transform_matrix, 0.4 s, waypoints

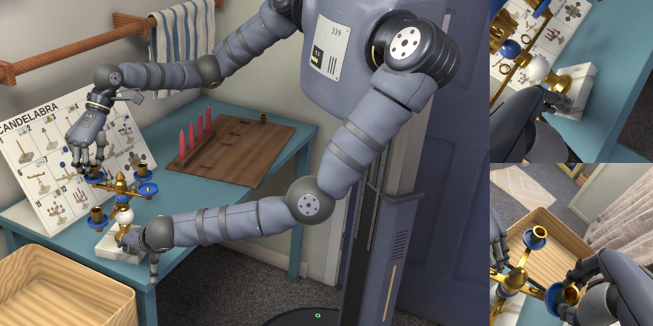R 603 -237 222, -1 0 -100, 77 63 0, 19, tips 15 30 124, 24 64 126, 6 63 125, -10 40 59, -21 40 53. L 533 -66 36, 11 -15 -98, -10 98 -16, 96, tips 15 12 123, 21 -106 124, 4 -107 125, -13 -107 122, -28 -104 102. Base. Camera 735 935 882, -36 -79 -49, -91 40 3
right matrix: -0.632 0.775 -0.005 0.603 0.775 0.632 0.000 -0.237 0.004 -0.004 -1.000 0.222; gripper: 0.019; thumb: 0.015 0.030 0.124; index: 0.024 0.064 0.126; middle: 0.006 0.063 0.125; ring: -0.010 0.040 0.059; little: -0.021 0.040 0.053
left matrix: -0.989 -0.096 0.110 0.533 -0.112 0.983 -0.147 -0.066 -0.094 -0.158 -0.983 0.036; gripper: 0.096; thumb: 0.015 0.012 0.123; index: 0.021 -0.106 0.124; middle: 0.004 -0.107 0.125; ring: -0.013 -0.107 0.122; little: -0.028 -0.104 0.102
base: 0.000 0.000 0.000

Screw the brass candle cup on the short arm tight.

right matrix: 0.171 0.985 -0.003 0.603 0.985 -0.171 0.004 -0.237 0.003 -0.003 -1.000 0.221; gripper: 0.004; thumb: 0.016 0.043 0.121; index: 0.022 0.056 0.124; middle: 0.005 0.057 0.123; ring: -0.010 0.042 0.056; little: -0.021 0.042 0.051
left matrix: -0.989 -0.096 0.111 0.533 -0.112 0.983 -0.147 -0.065 -0.094 -0.158 -0.983 0.036; index: 0.021 -0.105 0.124
